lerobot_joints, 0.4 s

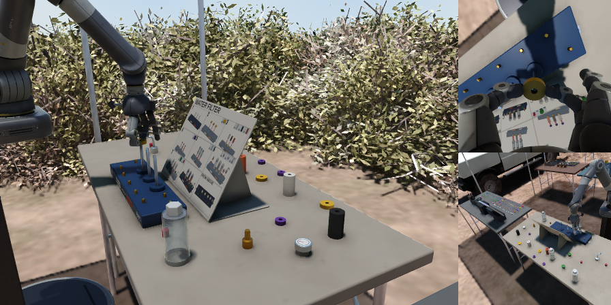R joints 72 25 40 122 -36 47 -76, 408 -270 155, 0 0 -100, 69 73 0, 36, tips 0 -31 158, 30 95 176, 0 28 159, -30 95 176. Torso joints 853. Base. Camera -54 -1471 518, 55 78 -31, 81 -58 -2
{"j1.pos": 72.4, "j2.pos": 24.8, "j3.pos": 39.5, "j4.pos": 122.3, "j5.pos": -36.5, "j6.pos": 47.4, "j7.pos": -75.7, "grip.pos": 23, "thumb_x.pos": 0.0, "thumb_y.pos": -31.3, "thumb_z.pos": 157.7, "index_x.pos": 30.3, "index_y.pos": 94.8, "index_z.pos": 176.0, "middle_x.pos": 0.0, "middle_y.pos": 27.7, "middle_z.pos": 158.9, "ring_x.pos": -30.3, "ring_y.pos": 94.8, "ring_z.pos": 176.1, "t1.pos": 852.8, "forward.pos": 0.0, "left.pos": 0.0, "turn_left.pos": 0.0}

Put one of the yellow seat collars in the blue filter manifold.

{"j1.pos": 68.7, "j2.pos": 29.5, "j3.pos": 35.3, "j4.pos": 123.1, "j5.pos": -39.9, "j6.pos": 41.6, "j7.pos": -70.0, "grip.pos": 14, "thumb_x.pos": 0.0, "thumb_y.pos": -24.7, "thumb_z.pos": 155.0, "index_x.pos": 30.3, "index_y.pos": 94.6, "index_z.pos": 176.1, "middle_x.pos": 0.0, "middle_y.pos": 17.1, "middle_z.pos": 155.0, "ring_x.pos": -30.3, "ring_y.pos": 94.6, "ring_z.pos": 176.1, "t1.pos": 852.7, "forward.pos": -0.1, "left.pos": 0.0, "turn_left.pos": 0.0}
